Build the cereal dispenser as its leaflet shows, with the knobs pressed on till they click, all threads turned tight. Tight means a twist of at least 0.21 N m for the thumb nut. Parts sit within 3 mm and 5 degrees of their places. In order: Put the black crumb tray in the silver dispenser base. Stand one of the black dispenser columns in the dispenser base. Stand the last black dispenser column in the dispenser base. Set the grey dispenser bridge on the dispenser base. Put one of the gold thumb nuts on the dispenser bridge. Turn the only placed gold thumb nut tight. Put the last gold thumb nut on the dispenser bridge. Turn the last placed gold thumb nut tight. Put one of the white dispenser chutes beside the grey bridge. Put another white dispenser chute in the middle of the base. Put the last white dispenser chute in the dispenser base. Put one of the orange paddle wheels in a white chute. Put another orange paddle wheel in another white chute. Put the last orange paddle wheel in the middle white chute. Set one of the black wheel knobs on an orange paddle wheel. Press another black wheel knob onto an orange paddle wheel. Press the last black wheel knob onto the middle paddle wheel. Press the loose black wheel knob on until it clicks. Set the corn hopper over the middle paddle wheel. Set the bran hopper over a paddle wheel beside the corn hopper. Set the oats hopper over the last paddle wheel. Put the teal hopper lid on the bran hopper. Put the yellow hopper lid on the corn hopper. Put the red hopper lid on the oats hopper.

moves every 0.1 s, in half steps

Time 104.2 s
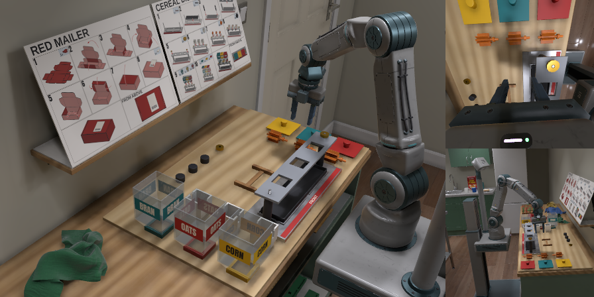C533 R571699601496600503588505453048e603597527

R401500528506434505500
R401500528506434505500
R401502528507436504500
R401504528510436504500
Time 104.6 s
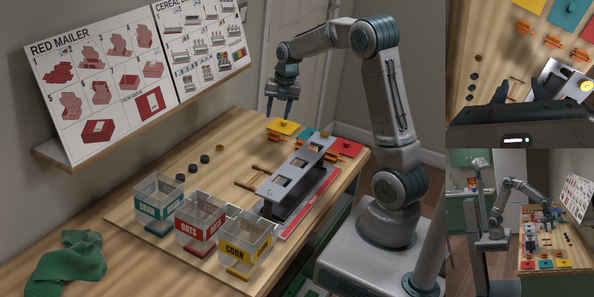C533 R551699607492600504600508497048e596601534

R404510528510436504500
R408520526510436504500
R414530526510436504500
R415540524510436504500
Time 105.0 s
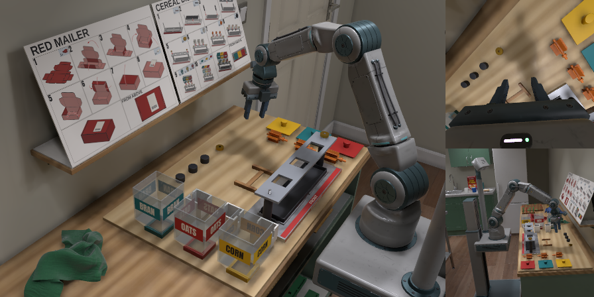C533 R533704612488599506590509542048e589608543

R421550524511436502500
R424558524514436502500
R425564522514436502500
R432566520513442503500
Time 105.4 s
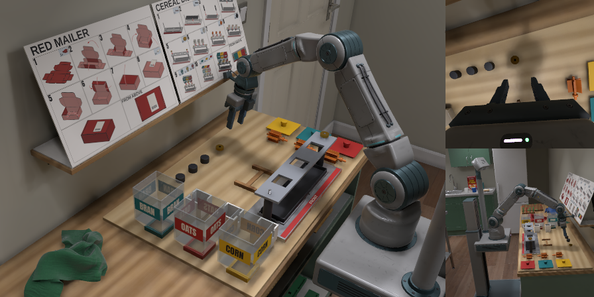C533 R517715617484598508563504577048e581618552

R440568520511450502500
R456564514510466501500
R469560508506480500500
R483544504
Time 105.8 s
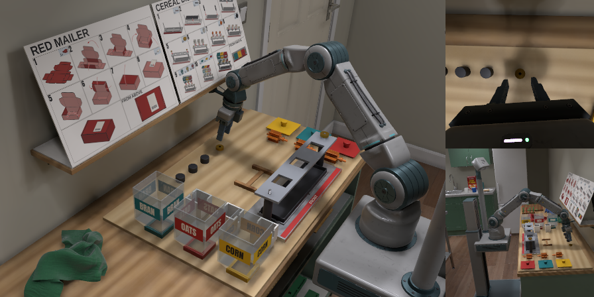C533 R509728619482598509545500589048e575628559

R495522503
hold
hold
hold
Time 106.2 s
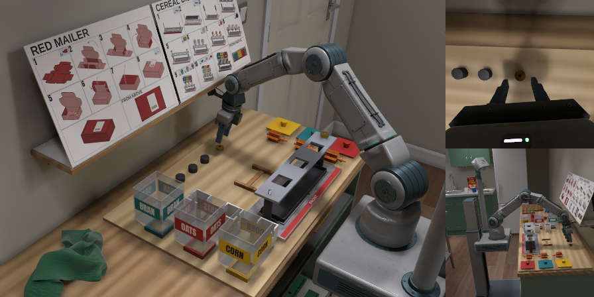C533 R509730620481598509545500589048e575629560

R497518503
R493536505
R492546506
R492540506
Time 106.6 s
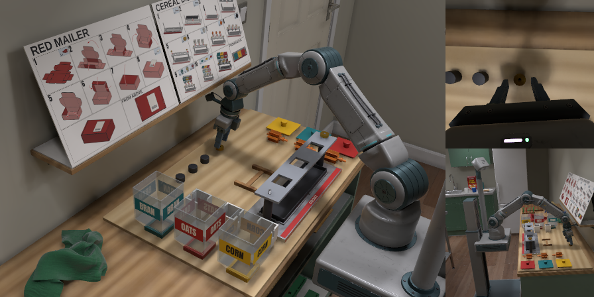C533 R507736621482598509545500589048e573633562

R495532503
R493526502
R497516500
hold
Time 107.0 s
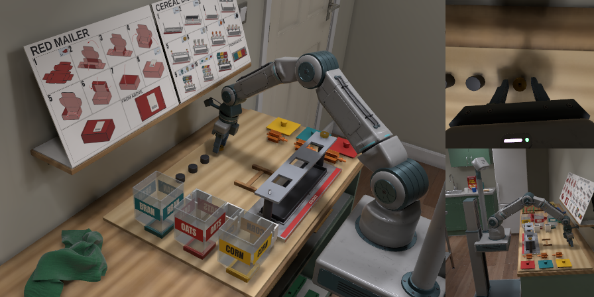C533 R506741621482598509545500589048e571636563

hold
R500498500500500500460
R500500500500500500460
R500500500500500500460
